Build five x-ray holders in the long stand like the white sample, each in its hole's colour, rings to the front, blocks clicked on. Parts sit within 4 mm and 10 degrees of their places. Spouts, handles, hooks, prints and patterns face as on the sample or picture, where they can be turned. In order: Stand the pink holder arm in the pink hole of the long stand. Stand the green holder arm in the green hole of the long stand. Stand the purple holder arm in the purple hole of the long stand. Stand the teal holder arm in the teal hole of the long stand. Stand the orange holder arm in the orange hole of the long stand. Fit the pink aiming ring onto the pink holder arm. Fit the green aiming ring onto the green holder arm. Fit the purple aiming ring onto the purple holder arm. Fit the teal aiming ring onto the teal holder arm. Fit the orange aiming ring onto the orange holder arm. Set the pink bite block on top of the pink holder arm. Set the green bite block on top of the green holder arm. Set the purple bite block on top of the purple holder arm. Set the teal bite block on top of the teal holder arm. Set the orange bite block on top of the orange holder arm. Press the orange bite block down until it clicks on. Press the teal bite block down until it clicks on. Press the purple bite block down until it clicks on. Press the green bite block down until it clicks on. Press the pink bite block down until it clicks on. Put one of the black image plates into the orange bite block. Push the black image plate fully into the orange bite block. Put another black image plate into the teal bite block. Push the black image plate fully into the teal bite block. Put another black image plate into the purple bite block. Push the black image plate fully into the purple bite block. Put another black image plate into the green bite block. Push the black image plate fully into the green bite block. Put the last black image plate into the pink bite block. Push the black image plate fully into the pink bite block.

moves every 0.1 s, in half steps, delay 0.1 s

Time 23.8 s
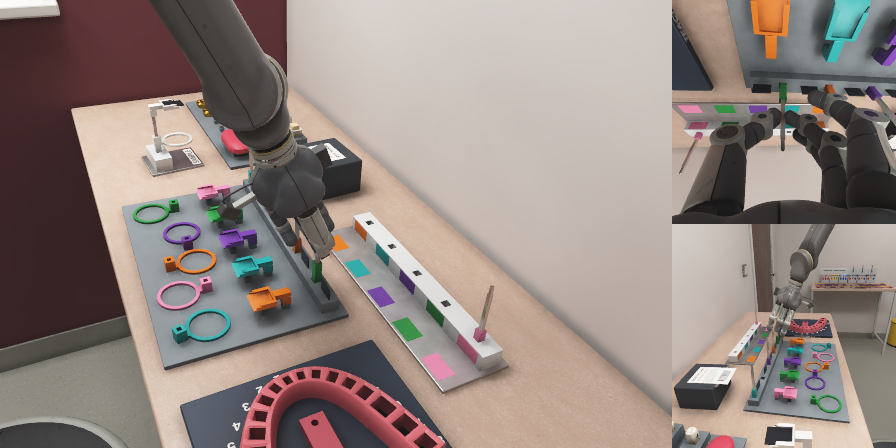C534 R500625422531593522455494589000t500486677i530539679m500509677r470525678e428478386

R522424496
R543428491
R572454479
R594484472500498500500
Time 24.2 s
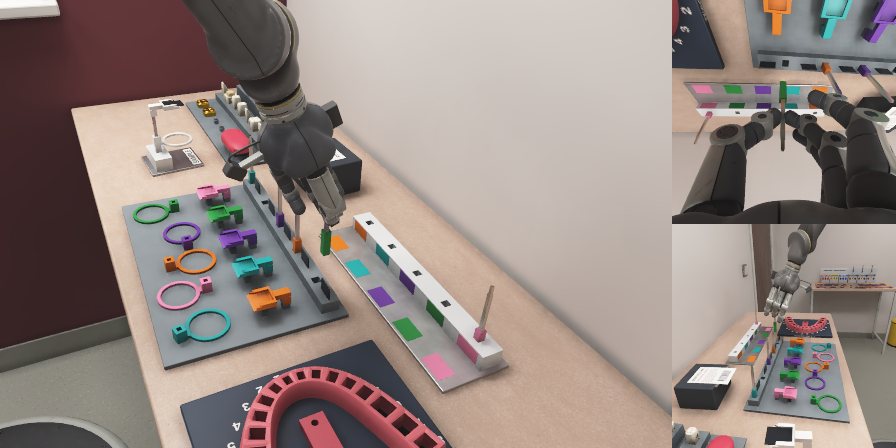C534 R504609421531593522455494589000t500486677i530539679m500509677r470525678e421470387

R603502471
R604504473
R601502472
R600506473
